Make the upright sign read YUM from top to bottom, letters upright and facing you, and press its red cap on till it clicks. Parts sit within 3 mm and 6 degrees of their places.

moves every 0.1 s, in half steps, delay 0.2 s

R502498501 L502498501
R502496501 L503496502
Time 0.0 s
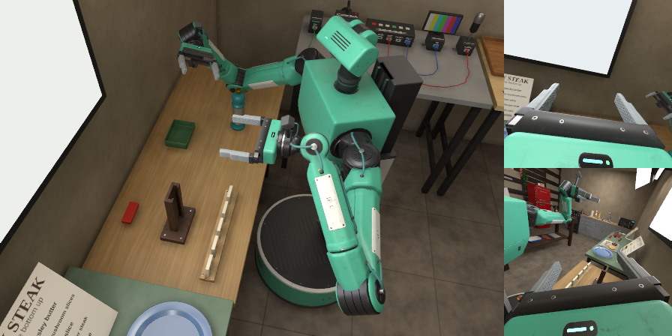C550 R468708529525510404412460473110e500777614 L494676427403507522521497598110e578728348

R503488502e498490499 L503488502e497492500
R503478502e501480498 L503478500e500480500
R504470501e501470498 L503468500e500472500
R503462500e501464498 L503462502e500464500
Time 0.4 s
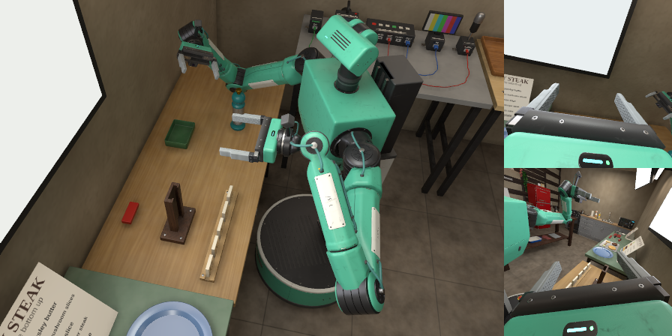C550 R468704529525510404412460473110e499775614 L493673426403508522521497598110e578725348

R502454501e497456498 L503454502e496458502
R502444501e494450498 L503444502e489454502
R502444501e494450498 L502444501e488454503
R502452501e498454499 L502452501e494456501
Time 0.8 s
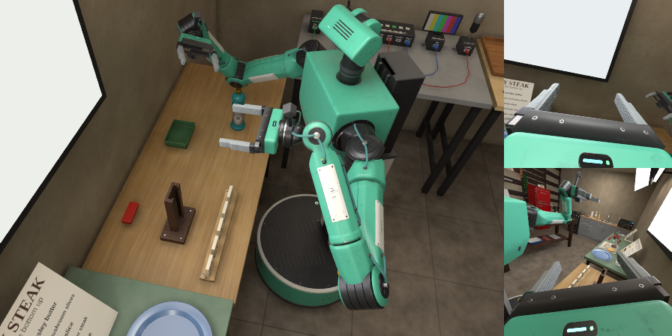C550 R468696529525510404412460473110e499766613 L494664427403507522522497598110e577716348

R503454502e498456499 L503454502e497458500
R504456501e500458500 L504456501e500458500
R503458502e498460499 L504458501e500460500
R502460501e500462497 L502460501e497464500
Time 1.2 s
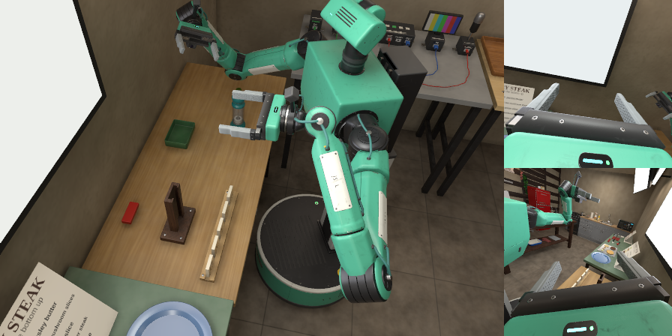C550 R468685529525510404412460473110e499756614 L494654427403508522521497598110e577706348

R502456501e500458497 L502456501e494460501
R502456501e498456499 L502454501e497458500
R504458501e498460499 L503456502e499460502
R504460501e500462497 L503460502e500462500
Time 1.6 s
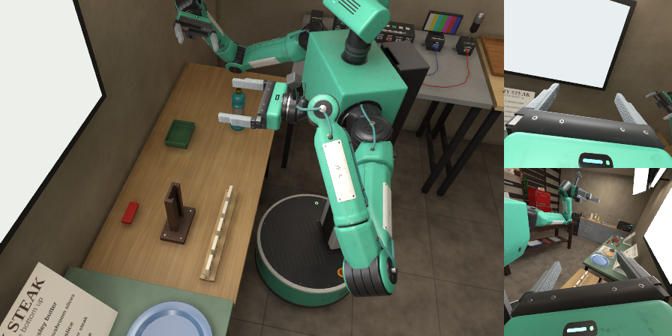C550 R468676529525510404412460473110e499747613 L493645426403508522521497598110e577698348

R502458501e500460497 L504460501e497462500
R502456501e498458499 L504456501e497462500
R503460502e500460500 L503458502e500462500
R503460502e501462498 L502460501e500462500
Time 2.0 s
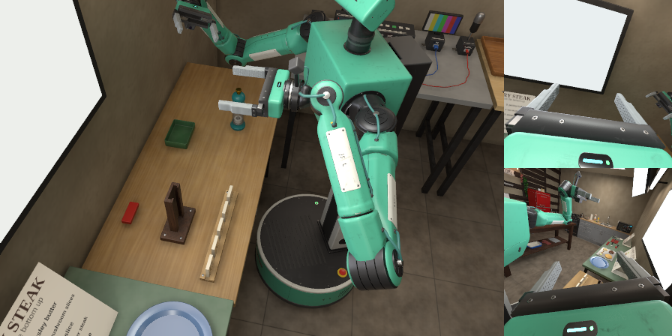C550 R468668529525510404412460473110e499738613 L494636426403508522521497598110e577689348

R503458502e500460497 L502458501e497462500
R503456500e498458499 L503456502e497460500
R503458500e498460499 L503458502e497460500
R502460501e498460499 L504460501e497462500
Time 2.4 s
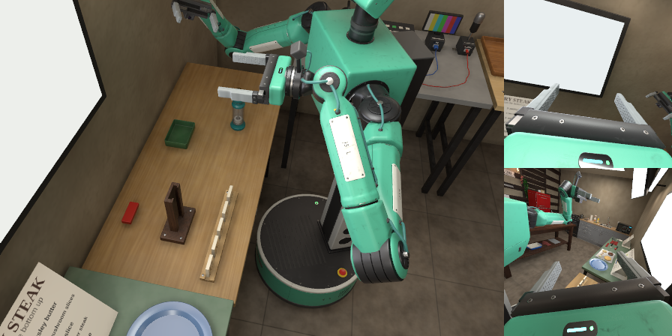C550 R468659529525510404412460473110e499729613 L494627427403507522521497598110e577680348

R503460502e500462497 L503460500e497464500
R503462502e501462498 L503462502e500464500
R503468502e506466499 L503466502e506464499
R503478502e506476499 L503478502e508474499
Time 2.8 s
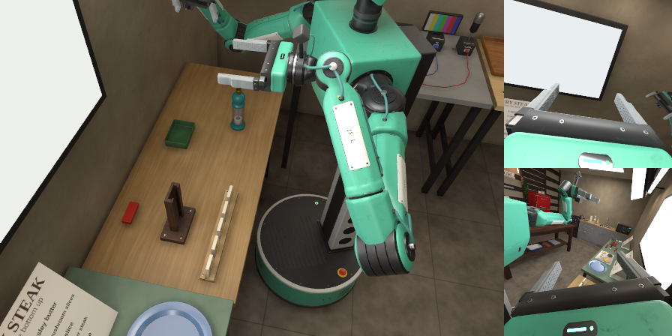C550 R468650529525510404412460473110e499721614 L494619426403507522521497598110e577671348

R503488500 L504488501
hold
hold
hold
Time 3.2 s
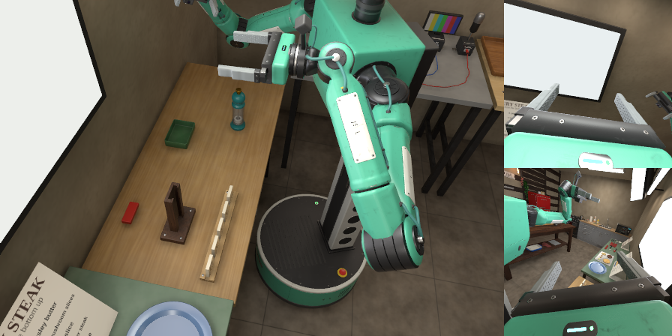C550 R468648529525510404412460473110e500718613 L494616426403508522521497598110e579668348

hold
hold
B501500504
R503498502 L502498501 B502502514
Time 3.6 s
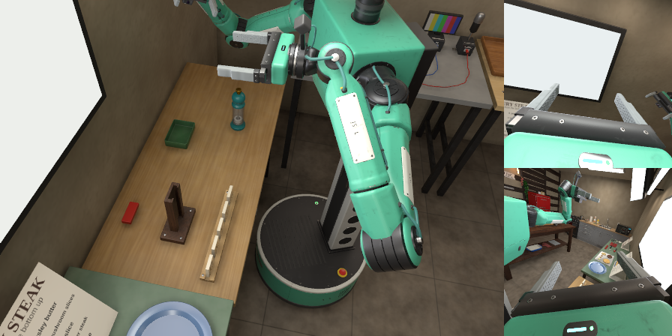C550 R468648529525510404412460473110e500718613 L494616426403507522521497598110e579668348

B504504528
B505505541
B507506552
B508508562
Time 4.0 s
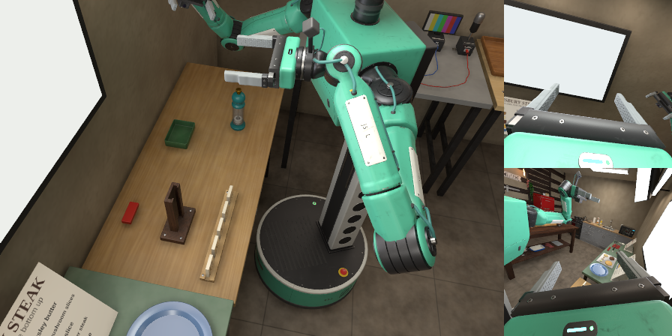C550 R466648518532509406414460467110e491718604 L499616417401508514514497599110e590668345

B509510570
B509510572
B510509573
B510509573
